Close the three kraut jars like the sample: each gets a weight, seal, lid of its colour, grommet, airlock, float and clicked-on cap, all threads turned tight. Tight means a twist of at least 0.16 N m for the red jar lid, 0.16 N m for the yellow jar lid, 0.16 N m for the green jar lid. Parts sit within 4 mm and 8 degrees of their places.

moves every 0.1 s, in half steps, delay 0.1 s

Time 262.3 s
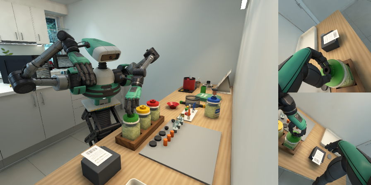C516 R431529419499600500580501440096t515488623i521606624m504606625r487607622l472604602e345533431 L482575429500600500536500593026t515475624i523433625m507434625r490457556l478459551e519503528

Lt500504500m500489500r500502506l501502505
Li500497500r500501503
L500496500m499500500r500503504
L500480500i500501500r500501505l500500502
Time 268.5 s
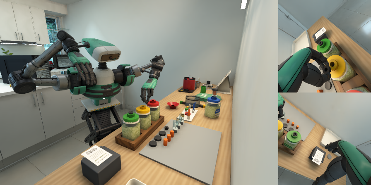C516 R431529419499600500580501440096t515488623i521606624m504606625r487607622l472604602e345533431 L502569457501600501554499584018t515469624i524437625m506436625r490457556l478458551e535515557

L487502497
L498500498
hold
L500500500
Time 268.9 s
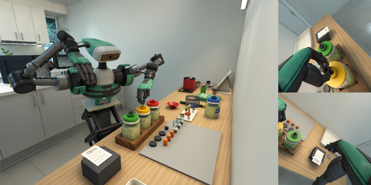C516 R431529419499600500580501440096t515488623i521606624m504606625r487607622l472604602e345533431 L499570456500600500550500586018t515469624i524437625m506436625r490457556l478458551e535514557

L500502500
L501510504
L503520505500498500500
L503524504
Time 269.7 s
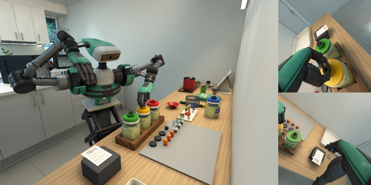C516 R431529419499600500580501440096t515488623i521606624m504606625r487607622l472604602e345533431 L500575456500600500550500587018t515469624i524437625m506436625r490457556l478458551e536516557

hold
Lt501489497i499505498m500506497
Lt500496499i500502499m500502499
Lt500501500i500499500m500499500
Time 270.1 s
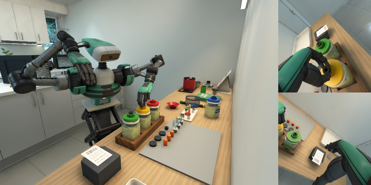C516 R431529419499600500580501440096t515488623i521606624m504606625r487607622l472604602e345533431 L500575456500600500550500587019t515470624i524437625m506436625r490457556l478458551e536516557

Lt500501500i500498500m500498500
Lt500501500
Lt500502500i500497501m500497501
Lt500505500i500493501m500493501r500501501l500501501
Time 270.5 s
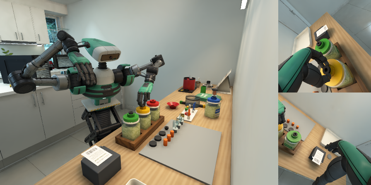C516 R431529419499600500580501440096t515488623i521606624m504606625r487607622l472604602e345533431 L500575456500600500550500587022t515472624i524436624m506435625r490457556l478458551e536516557

Lt500507500i500490501m500491501r500501502l500500503
Lt500505500i500489500m500491500r500502506l501502505
Li500496500m500492500r500501504l501501503
L500496500i499500500m500499500r500501506l501502505
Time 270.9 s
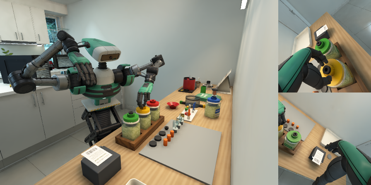C516 R431530419499600500580501440096t515488623i521606624m504606625r487607622l472604602e345533431 L500575456500600500550500587038t515478624i524426625m506425625r490459561l478460555e536516557

L500478500i500502500m500502500r500501505e494488501
L504462501500502500500t500501500i500501500m500502500
L522456499500510500500l500500502
L547460499500518500500r500500501
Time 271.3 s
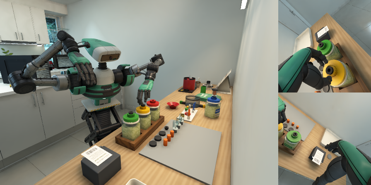C516 R431529419499600500580501440096t515488623i521606624m504606625r487607622l472604602e345533431 L502569456500600500552500585037t515479624i524427625m506426625r490460565l478461559e535515557

L571488498500528500500
L583518497500536500500
L579542496502538500500e510534469
L567554496502538500500e507532464
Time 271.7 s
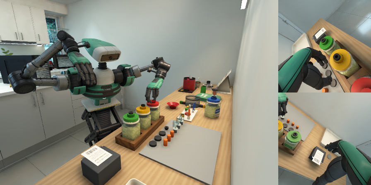C516 R431529419499600500580501440096t515488623i521606624m504606625r487607622l472604602e345533431 L518571455500600500571500571038t515479624i524427625m506426625r490460566l478461560e538522554

L556570496500538500500e506536462
L553584497500538500500
L549590498500538498500
L543594499500536498500
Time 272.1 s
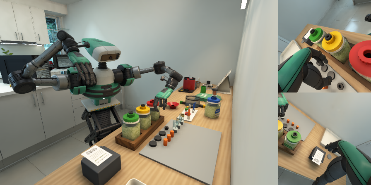C516 R431529419499600500580501440096t515488623i521606624m504606625r487607622l472604602e345533431 L529588455500600500588500548038t515479624i524427625m506426625r490460566l478461560e539531545

L538588498500534498500e493542448
L534576497500532500500e488536449
L524554499500526500500
L514536499500516498500
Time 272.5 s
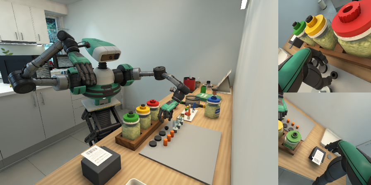C516 R431530419499600500580501440096t515488623i521606624m504606625r487607622l472604602e345533431 L536604454499600500596501527038t515479624i524427625m506426625r490460566l478461560e537540535

L508516498
L502504502500502498500
hold
hold
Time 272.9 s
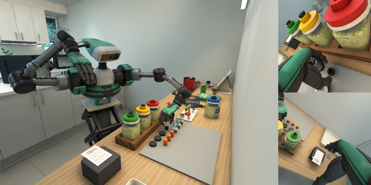C516 R431529419499600500580501440096t515488623i521606624m504606625r487607622l472604602e345533431 L537606454500600500597500523038t515479624i524427625m506426625r490460566l478461560e536541533

L502514500
L502528502
L502534502
L500526502
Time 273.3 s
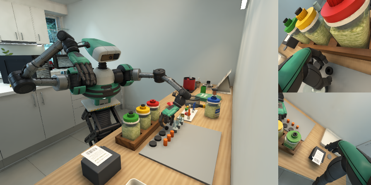C516 R431529419499600500580501440096t515488623i521606624m504606625r487607622l472604602e345533431 L538611454500600500597500524038t515479624i524427625m506426625r490460566l478461560e536543533

L500516502
L500504500
hold
Lt500498500i500502500m500502500
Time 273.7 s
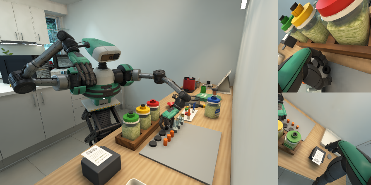C516 R431529419499600500580501440096t515488623i521606624m504606625r487607622l472604602e345533431 L538613455500600500597500524038t515479624i524427625m506426625r490460566l478461560e536545533

Lt500493500i500508500m500508500
Lt500489500i500512500m500511500
Lt500489500i500510500m500511500
Lt501497500i500501500m500501500l501500499
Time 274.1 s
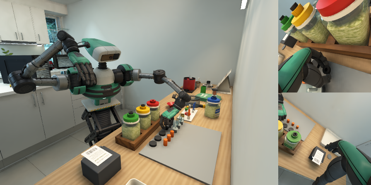C516 R431529419499600500580501440096t515488623i521606624m504606625r487607622l472604602e345533431 L538613455500600500597500524020t515471624i524437626m506436626r490460566l478461560e536545533

Lt501492497i499502498m500502498r500500498l501500498
Lt502486495i499505497m500505496r500500497l501500497
Lt501486496i499507498m500507497
L500496500i499508498m500507497r500500497l501500497
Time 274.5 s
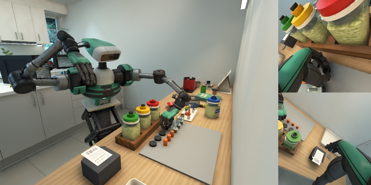C516 R431529419499600500580501440096t515488623i521606624m504606625r487607622l472604602e345533431 L538613455500600500597500524018t516469623i524436625m506436624r490460563l479461557e536545533

L500480500m499507498r500500497
L500460500t501487496l501500498e501478504
L498432502r500500497l500500498e502464510
L493410507500498502500e504458520
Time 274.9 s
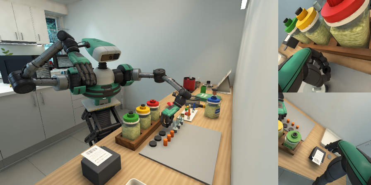C516 R431529419499600500580501440096t515488623i521606624m504606625r487607622l472604602e345533431 L538605455500600500597500524018t515469624i524437625m506436624r490460560l479461554e536540534

L482402522500486502500r500499497l500500498e512454551
L471404539500474500500e518452578
L465408550500470500500e515458593
L460412555500470502500t500486496r500499498l500499499e510466596
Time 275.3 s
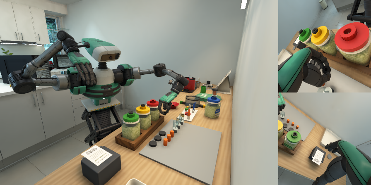C516 R431530419499600500580501440096t515488623i521606624m504606625r487607622l472604602e345533431 L533585462501600500592499538018t515469624i524437625m505436625r490459558l479461553e539530549

L459418558500468502500e501474596
L457430560500464502500e497480593
L454454563502466502500r499498499l500499499
L452472563500470502500
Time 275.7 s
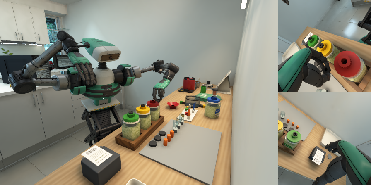C516 R431529419499600500580501440096t515488623i521606624m504606625r487607622l472604602e345533431 L524570474500600500580500560018t514469624i524437625m505436625r490458556l478460551e539526569

L462492551500476502500
L474502534500484500500
L487504517
hold
